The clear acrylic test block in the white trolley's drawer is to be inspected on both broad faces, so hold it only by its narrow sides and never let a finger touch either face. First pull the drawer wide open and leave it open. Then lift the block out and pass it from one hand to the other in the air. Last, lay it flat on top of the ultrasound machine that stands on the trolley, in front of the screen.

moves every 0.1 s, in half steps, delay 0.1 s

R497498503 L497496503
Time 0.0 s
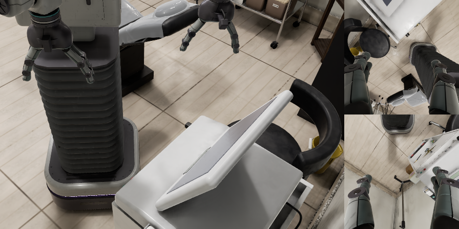C547 R443634411500600500599500510126t500425646i512574647m488574647e355568446 L538638455500600500401500490126t500575645i512426647m488426647e573619532

R501506504499498498500t500506500i500494500m500494500 L496504501500496500500
R509522508495494497500t500512500i500489500m500489500 L493518501498492501500
R519544510490486495500t500511500i500489500m500489500 L489536499497486503500
R529566515486480493500t500509499i500490499m500490499 L485552497497478505500
R537582519482476491500t500507500i500489500m500489500 L479568494495470510500
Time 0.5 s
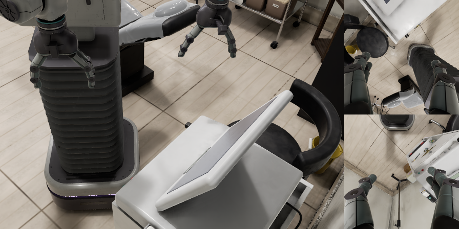C547 R447642413503600495598498518108t500437646i512562647m488562647e356569445 L536644454498600499402498482126t500575645i512426647m488426647e573622532

R542588519481474490500t500506500i500489500m500489500 L478576493494468508500
R544594520480472488500t500506500i500488500m500488500 L478580495494466508500
R542598522480470488500t500506500i500489500m500489500 L475582495495464510500
R541598520480472488500t500507500i500496500m500496500 L473584496495464510500
R542598519480474488500t500508500i500495500m500495500 L472584498495466510500e485542526
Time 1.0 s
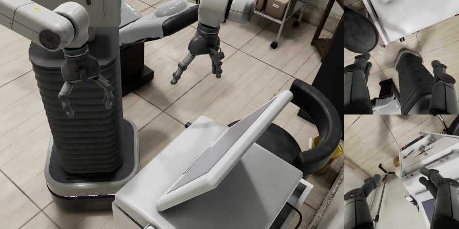C547 R459667417515597480590495542082t500447646i512545647m488545647e362576441 L531665452491599493413489452126t500575645i512426647m488426647e571636537

R544596518481476487500t500509500i500496500m500496500 L473578499495468510500
R544594518484478487500t500498500i500499500m500499500 L476570500497470508500
R544600518485480489500t500505500i500493500m500493500e568534497 L479560500498476507500
R541596515485482489500t500500499i500499500m500499500e567540498 L484540500497482505500
R543598516485482489500t500504500e551574486 L491522502e492514509
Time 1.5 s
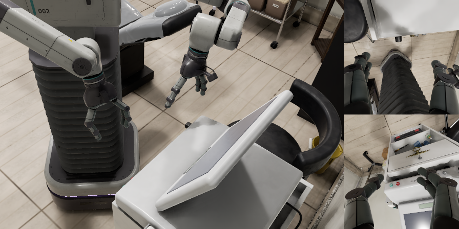C547 R472694421529591470579494561069t500454646i512540647m488540647e376584438 L525685451486598487429481432126t500575645i512426647m488426647e567646543

R543598513487484488500t500501500i500500499m500500499e529606475 L495506504498496501500
R542596512490488488500t500510499i500493499m500493499e516626476
R542598512490490488500t500502500i500501500m500501500e509640482
R543598511490490488500e502648493
R545596509490490488500e501648507 L498496501
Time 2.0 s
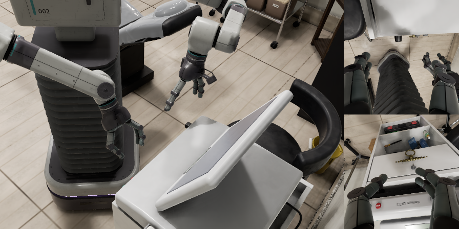C547 R484721425543584467569493572062t500460645i512538646m488538646e384612434 L524687451486598486432480429126t500575645i512426647m488426647e565649545

R540596510491492489500t500499500e498646520
R536588509491492489500e495636531
R528570505492494491500e494612534
R515550503495496494500e496582529
R506528500496498495500e497548521
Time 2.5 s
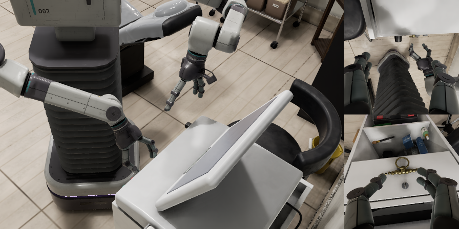C547 R496744427553577465562492578066t500458646i512541647m488541647e384648439 L524687451485598486432480430126t500575645i512426647m488426647e565648545

R500512500e499522511
Re503506503
hold
hold
hold
L497496503
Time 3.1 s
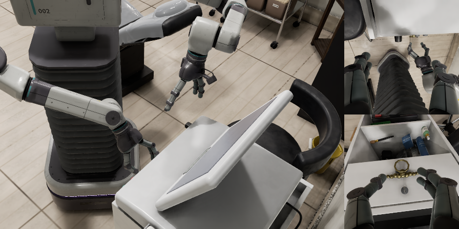C547 R496746427554576465562492578066t500458646i512541647m488541647e383654441 L524687451485598486432480430126t500575645i512426647m488426647e566648545

R496494501 L495494504
hold
hold
hold
R506508498
R512520492
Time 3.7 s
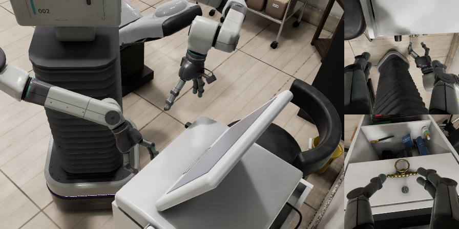C547 R496746427554576464562492578066t500458646i512541647m488541647e383653441 L524687451485598486432480430126t500575645i512426647m488426647e566648545

R519532489502500499500
R525540484503500497500
R525540484
R521534485502500499500
R518526490
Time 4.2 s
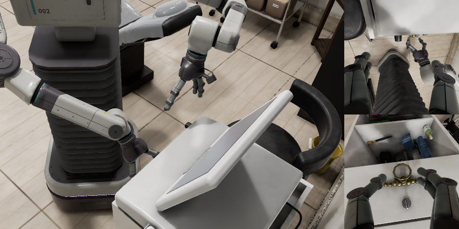C547 R502756423555576466562491578066t500458646i512541647m488541647e391659447 L524687451485598486432480430126t500575645i512426647m488426647e566648545

R515520493e534508524
R507508496
hold
hold
Rt500503500i500497500m500497500
Rt500508500i500492500m500492500
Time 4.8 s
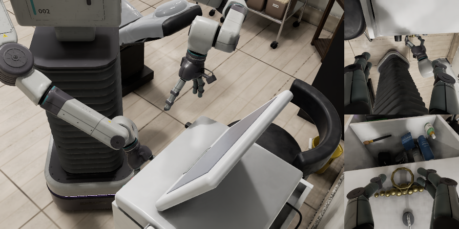C547 R505761421555576466562490578066t500458646i512541647m488541647e397661452 L524687451485598486432480430126t500575645i512426647m488426647e566648545

Rt500512500i500488500m500488500
Rt500512500i500488500m500488500
Rt500512500i500488500m500488500
Rt500503499i500498499m500498499
Rt500511496i500494498m500495498
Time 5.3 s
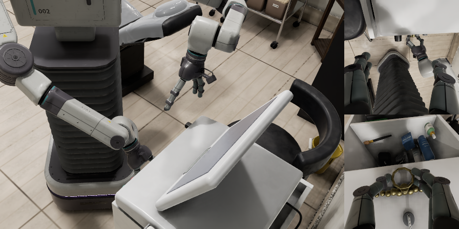C547 R505761421555576466562490578040t500470646i512528647m488527647e397661452 L524687451485598486432480430126t500575645i512426647m488426647e566648545

Rt500520493i500487496m500488496
Rt500521493i500485496m500486496
Rt500522492i500485496m500485496
Rm500486496
R498494504t500525491i500482495m500483495
hold
R497494505
R488494513
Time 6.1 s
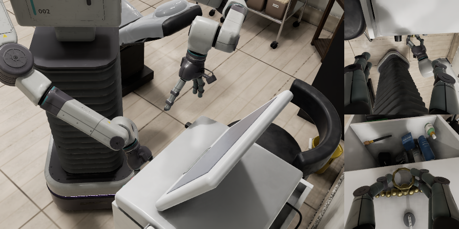C547 R505761420555577466562490578036t500473645i512526646m488525646e397661452 L524687451485598486432480430126t500575645i512426647m488426647e565649545

R474494525500498500500
R457494539501498502500e449510483
R444494548503500503500e433518483
R436494555e432514482
R435494556501500502500
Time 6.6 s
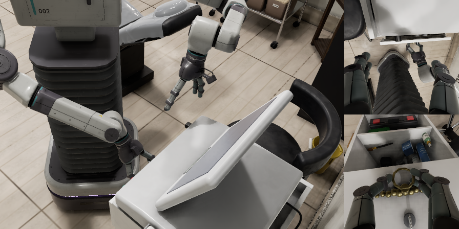C547 R495761428554578468562490578035t500473645i512526646m488525646e387663448 L524687451485598486432480430126t500575645i512426647m488426647e566648545

R433494554503498503500
R433494554503498503500e434514496
R432494556503500503500e429524506
R430494557503500503500e430524507
R432494556501500504500e429528516
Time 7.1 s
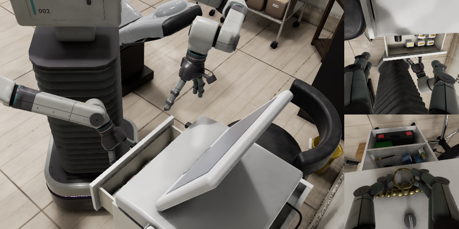C547 R478761442552580470562489578035t500473645i512526646m488525646e368667446 L524687451485598486432480430126t500575645i512426647m488426647e565648545

R432494556501500504500e432526519
R433494554e433520520
R433494554501498502500e431522527
R434494551503498503500e436516526
R439494549503500503500e468482490
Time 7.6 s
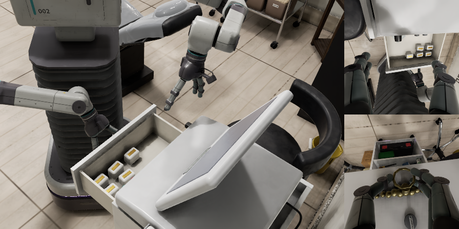C547 R461761456550582472561489578035t500474645i512526646m488524646e349673451 L524687451485598486432480430126t500575645i512426647m488426647e565648545

R453492540i500480493e523434444
R468492527500500503500t500520493i500482494m500486496e560412425
R482494513t500522492i500481494e549438453
Rt500523491i500480493m500485495
hold
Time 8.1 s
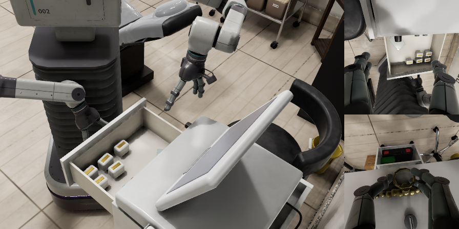C547 R452761463548583473562490578034t500474645i512527646m488524646e353661442 L524687451485598486432480430126t500575645i512426647m488426647e565648545

R494494502
hold
hold
hold
Rt500518494i500484495m500489497 L496494501502496499500t500497500i500503500m500503500
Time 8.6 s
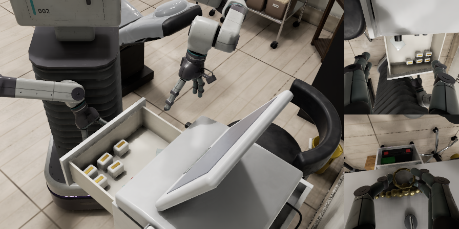C547 R451761464548584473562490578034t500474645i512527646m488524645e353661441 L524687451485598486432480430126t500575645i512426647m488426647e565648545

Rt500506499i500495499m500496500 L493490501503490500500t500492500i500509500m500509500
Rt500499500i500501500m500501500 L490484501504482502500t500488500i500512500m500512500
Rt500499500m500501500 L489482499504474502500t500489500i500511500m500511500
R499496498500500500500t500499499i500502500m500501499 L486480499507468502500t500492500i500511500m500511500
Rt500498499i500502500m500501499 L484478500507466502500t500494500i500504500m500504500
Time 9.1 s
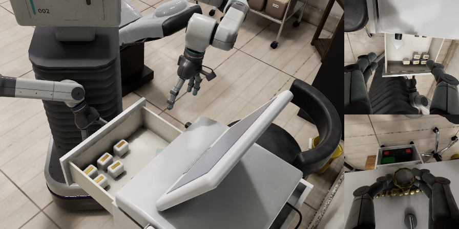C547 R451760463548584473562490578039t500472645i512528647m488527646e353660441 L522684451487598487444482419105t500562646i512440647m488440647e567646542

Rt500494500i500506500m500505500 L485476497507466502500t500495500i500504500m500504500
R497494503t500497500i500504500m500504500 L485476497507464502500t500498500i500500499m500500499
R491484508498502501500t500493501i500510500m500510500 L483476496507464505500t500499501i500506500m500506500
R483470514498504501500t500489500i500516499m500514500e480502504 L482478497507466505500t500502500i500501500m500501500
R481448521498504504500t500484500i500517500m500519500e462508508 L482478497505466503500t500498499i500501500m500501500
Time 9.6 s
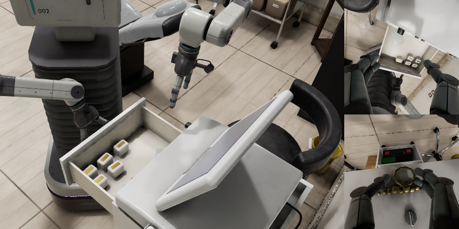C547 R450758464547584472562491578053t500465645i512536647m488535646e353660441 L518679449488599490474487404094t500557646i512446647m488446647e570639536

R484428521500502506500t500483500i500515500m500517500e455512515 L482478497504466505500t500490500i500508501m500508501
R496412520500498503500i500508500m500510500e455514518 L480480496504466505500t500498499i500501500m500501500
R507398515498494501500e463512516 L480480496504464505500t500497500i500503500m500503500
R515396511500492503500i500501500e489494499 L480482496501464504500t500503499i500497499m500497499
R524396506500490503500e513472481 L479480494501464504500
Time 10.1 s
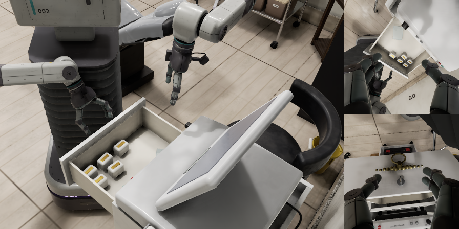C547 R449737469545585472562493579089t500447645i512553646m488553646e342663445 L514674448488599490507491401086t500553646i512450647m488450647e572628532

R543410495504486505500e539458469 L479482494502466506500
R564424485509482508500e558458466 L481482493502466506500i500499500m500499500
R580458474512478511500e570468474 L481484493502468506500
R591486465512476511500e579480485 L482484494501472504500
R596508458513476510500e583492495 L485486497500478503500
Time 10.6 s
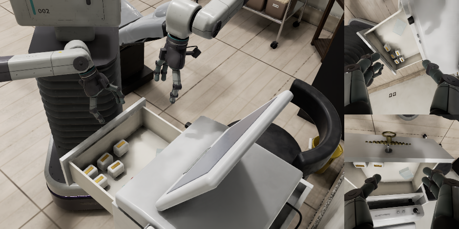C547 R465719465541590485549492587090t500446645i512553646m488553646e353654438 L509670446487598488538494408090t500554645i512447646m488447646e573611528

R591524459511478509500 L490490501500486503500
R587536460505476506500 L493492501500492503500
R585546464500472503500
R575556468493472498500
R568566471488472495500
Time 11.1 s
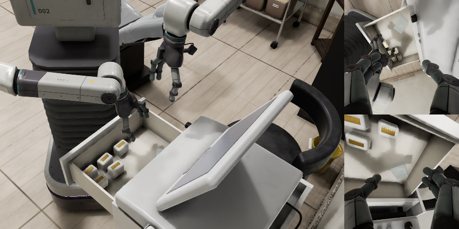C547 R490728454536593499528490595090t500446645i512553646m488553646e375655440 L507669445486598487547495412090t500554645i512447646m488447646e572606527

R559566473486474493500
R550560478486476493500
R537546484489482493500
R525532489490488495500
R510514497
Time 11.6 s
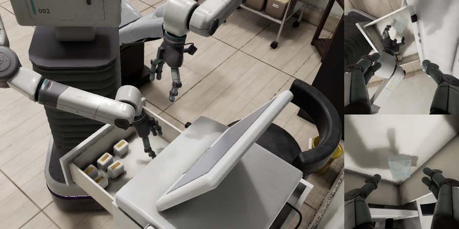C547 R504744448541591499507498600090t500446645i512553646m488553646e390661448 L507669445486598487547495412090t500554645i512447646m488447646e572606527

R501502502
R496498501499500498500
hold
R498500501t500501500i500499500m500499500
R504510502t500502500i500498500m500498500
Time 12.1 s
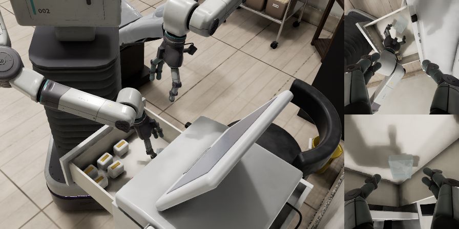C547 R505745448542591498506500600089t500446645i512553646m488553646e391662449 L507669445486598487547495412090t500554645i512447646m488447646e572606527

R507522502
R508534503t500501500
R510540502499500498500
R508542501
R508540501
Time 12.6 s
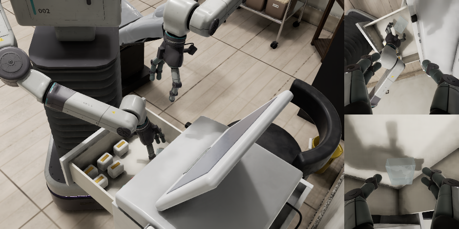C547 R508754448542591497506500600086t500448645i512551646m488551646e395665454 L507669445486598487547495412090t500554645i512447646m488447646e572606527

R504536502
R504526502
R500514500
hold
hold
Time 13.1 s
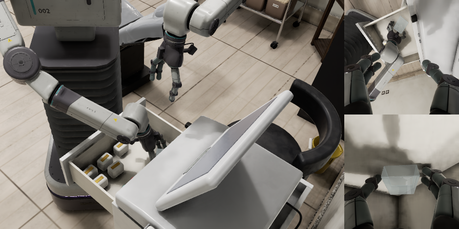C547 R509762448542591497506500600086t500448645i512551646m488551646e399669460 L507669445486598487547495412090t500554645i512447646m488447646e572606527

Rt500502500i500497500m500497500
Rt500508500i500491500m500491500
Rt500511500i500487500m500487500
Rt500510500i500487500m500487500
Ri500494500m500495500
R498498501t500494500i500499500m500499500
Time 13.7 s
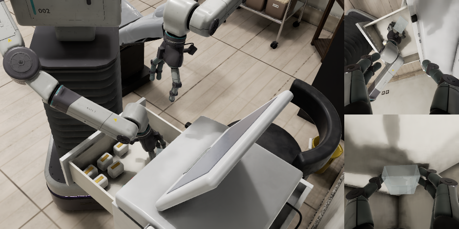C547 R509761448542591497506500600068t500455646i512541646m488540646e399669460 L507669445486598487547495412090t500554645i512447646m488447646e572606527

Rt500505500i500493500m500493500
Rt500516498i500486498m500485498
Rt500524497i500480497m500480497
Rt500522496
Rt500526495i500477496m500477496
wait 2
R498482501i500478496 L497502503
R498466501 L494508502
R497448503499498498500 L493510501
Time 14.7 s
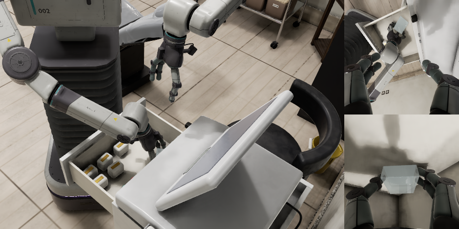C547 R509760447542591497506500600064t500457645i512538646m488537647e399668459 L507669445486598487547495412090t500554645i512447646m488447646e572606527

R491436502500496497500 L493508501
R480430498502492496500 L491506502
R468426496503486495500 L493508504
R454422492503478492500 L494508502
R443418488505474490500 L493508501
